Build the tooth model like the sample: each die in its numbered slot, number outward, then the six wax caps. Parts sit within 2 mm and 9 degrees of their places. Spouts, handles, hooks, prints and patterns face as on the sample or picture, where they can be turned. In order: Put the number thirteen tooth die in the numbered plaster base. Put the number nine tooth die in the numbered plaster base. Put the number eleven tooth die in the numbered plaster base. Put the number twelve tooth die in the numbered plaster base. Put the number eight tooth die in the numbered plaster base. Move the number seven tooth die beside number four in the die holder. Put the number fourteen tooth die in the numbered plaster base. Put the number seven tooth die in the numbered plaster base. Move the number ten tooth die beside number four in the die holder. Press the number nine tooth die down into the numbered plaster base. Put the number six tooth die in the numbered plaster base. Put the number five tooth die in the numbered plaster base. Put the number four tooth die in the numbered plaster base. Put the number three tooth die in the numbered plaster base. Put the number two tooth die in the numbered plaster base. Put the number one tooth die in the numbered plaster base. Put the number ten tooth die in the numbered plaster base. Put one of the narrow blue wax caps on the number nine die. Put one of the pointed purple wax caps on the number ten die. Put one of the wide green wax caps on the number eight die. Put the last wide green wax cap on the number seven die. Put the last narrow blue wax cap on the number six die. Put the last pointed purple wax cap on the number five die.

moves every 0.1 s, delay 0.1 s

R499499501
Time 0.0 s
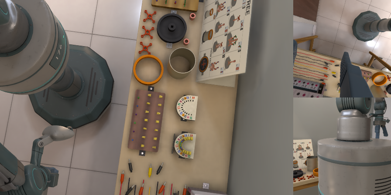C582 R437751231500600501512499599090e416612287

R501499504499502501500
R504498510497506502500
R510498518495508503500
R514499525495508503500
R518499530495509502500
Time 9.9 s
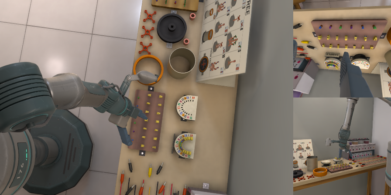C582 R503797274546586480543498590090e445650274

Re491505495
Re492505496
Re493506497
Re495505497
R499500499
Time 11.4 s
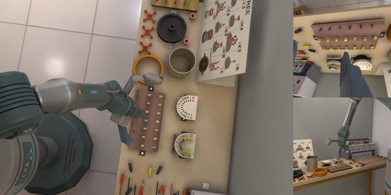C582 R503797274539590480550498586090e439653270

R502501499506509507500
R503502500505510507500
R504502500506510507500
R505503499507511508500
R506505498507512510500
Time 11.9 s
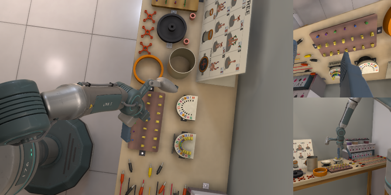C582 R506798274523596484566497575090e442655267

R507506499508514511500
R509507500508514510500
R510507499508514510500
R510508499508514511500
R511508499508514510500
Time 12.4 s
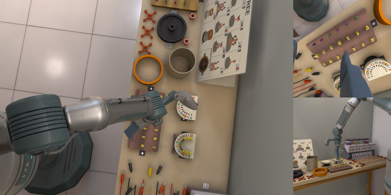C582 R511802274499600494583504556090e450664262

R512508499508514510500
R512508498509514510500
R512509497509514510500
R512509498508514510500
R511508499508513510500
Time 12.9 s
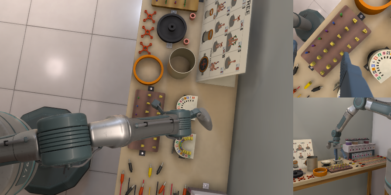C582 R518808274480597512593515533090e460679255

R511507498508513510500
R510507498508514510500
R509507498508514510500
R508506499508514510500
R508504498508514510500
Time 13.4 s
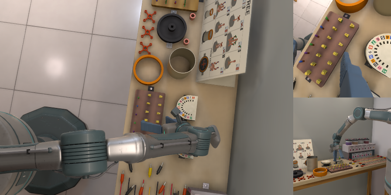C582 R525812274466589531594531512090e467698247

R507503499508514510500
R505502499508514510500
R502501499508513510500
R501500499507512508500
R500499499505507504500
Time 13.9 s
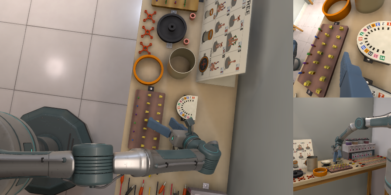C582 R528814274460576552587549494090e470718239

R499498500502502501500
hold
hold
R498498499
hold
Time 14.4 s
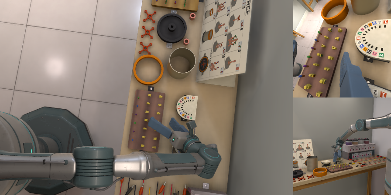C582 R529814274461573556585552492090e470721238

R498498499500504500460
R499499499500510501460
R500498498499515501460
R500498497498518501500
R499498496498519500460
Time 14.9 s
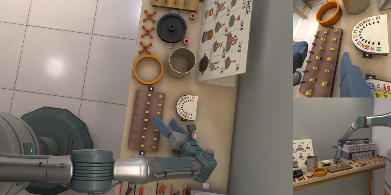C582 R529814274469573561582552478061e469715236

R499498496497518500466
R499498496496518501500
R498498495496518501500
R497498494496518501500
R497498494495518501500
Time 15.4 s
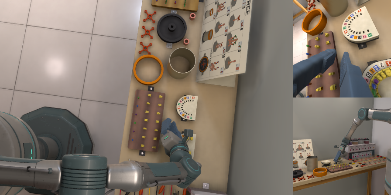C582 R529814271490577563568551448016e467698233

R496499494495518501500
R495498494494517500500
R495498493494517500500
R495498493493517501500
R494499492493517501500
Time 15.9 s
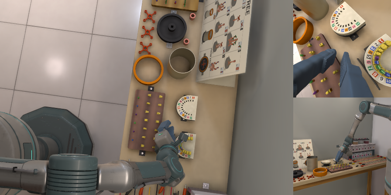C582 R527814268510583555546545423016e464685234

R494498493492517500500
R493498492492517500500
R492497492492516500500
R492498492491516500500
R493498492491516499500
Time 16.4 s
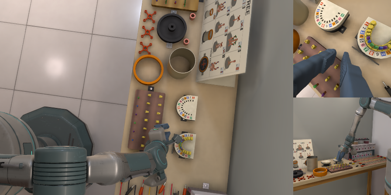C582 R525813263524590536518532407016e459674238

R492498492491516499500
R491497491490516499500
R490497491490516498500
R490498492490515498500
R489499491490515498500
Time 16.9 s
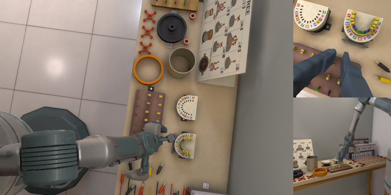C582 R521813259533594511489515402016e456668246

R489498491489516498500
R488498491489516498500
R487499491489515498500
R489499491489515497500
R490498491489515497500
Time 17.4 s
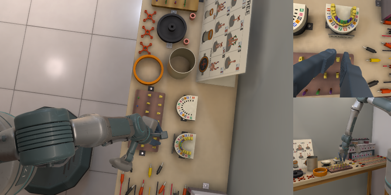C582 R516812254536591482461497408016e453666256

R490497492489515497500
R490497493489514497500
R490498493489514496500
R490498493490515496500
R490497493490515496500
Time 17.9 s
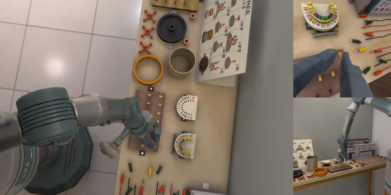C582 R512812250533582454437483424016e453670266

R490498493490515496500
R491498494490515495500
R491499495490515495500
R491499495490516495500
R491499495491516495500
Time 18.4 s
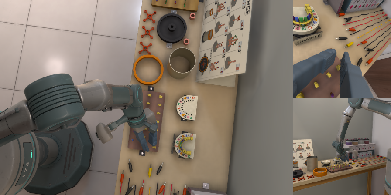C582 R507811247523569432417478449016e454679274

R492499496492516494500
R492499496492516494500
R492500497492516495500
R493501497493516495500
R494501498493516495500
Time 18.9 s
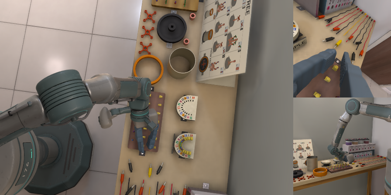C582 R503812246506556417404482481016e457691279

R494501498494516495500
R494502499494516495500
R495502499495515495500
R496501500497511496500
hold
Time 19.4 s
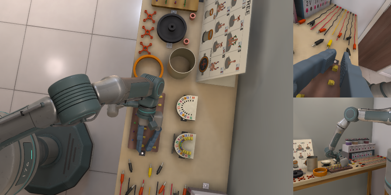C582 R501813246486548413401491511016e460703279

R498499499
R499499499500500500500
hold
hold
hold
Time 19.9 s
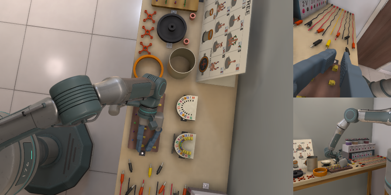C582 R501813246484547413401491514016e460705279

R499504498
R498509497499499499500
R498511497
R499509499500500500500
R500507499
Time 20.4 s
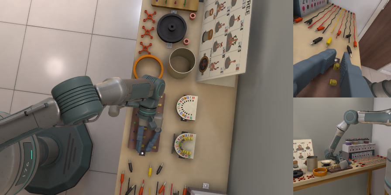C582 R501817245485546413401492513016e460708279

R500503499
R499501499
R499500499500500500494
hold
R499500499
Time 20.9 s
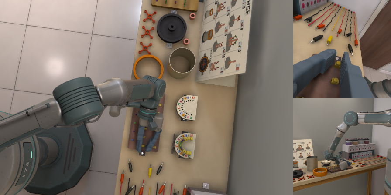C582 R501819245484546413401492513016e461711279

hold
hold
hold
hold
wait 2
R499500499501499499497
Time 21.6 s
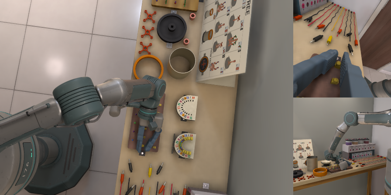C582 R501819245484546413401492513012e461711279

hold
R499500499500500500500
hold
hold
R499498499
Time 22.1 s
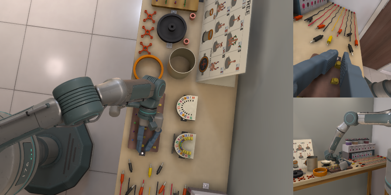C582 R501819245485546413401492513011e461711279

R499495498
R499491498
R499488499500499500500
R501486500500493499500
R505485502500487499500
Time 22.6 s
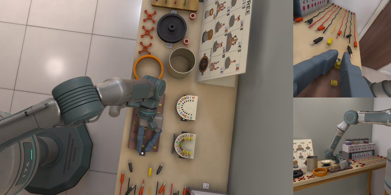C582 R501816245485546413401492512011e460708279

R510485505500483499500
R516485508500482500500
R521486511500481500500
R525487513500481499500
R527488516500481499500
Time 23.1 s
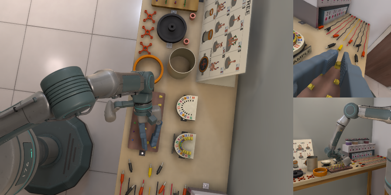C582 R508809249512547412402492482011e457697283

R530489518500481499500
R532491520500480499500
R533492521500480500500
R533493521501480500500
R533494521501480499500
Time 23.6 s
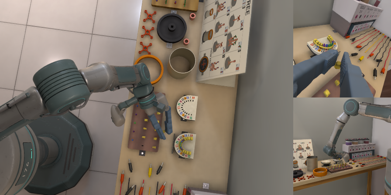C582 R525804259543546423415493448011e454693285

R532496520500481499500
R531498520500481499500
R528500518500480499500
R525500516501480499500
R521501514501480499500
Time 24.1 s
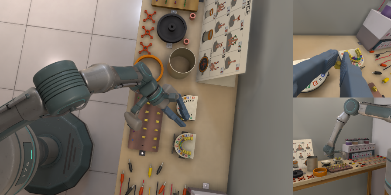C582 R543803271568546443439494421011e454692284

R517503511500480499500
R511505508500482499500
R507505505501484499500
R502502502501490500500
hold
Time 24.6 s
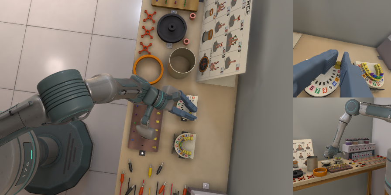C582 R551806277584546470468495405011e457691279

hold
hold
R499503498501499499500
R499506498502498499500
R499506498
